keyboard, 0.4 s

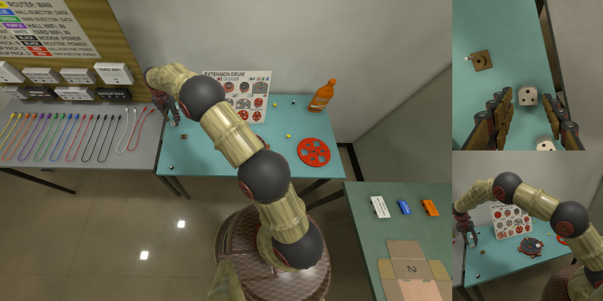R -284 808 596, 1 100 0, -97 0 23, 46. Base. Camera 859, 0 89 45, 100 0 0

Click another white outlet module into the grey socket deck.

> a1 f4 s1
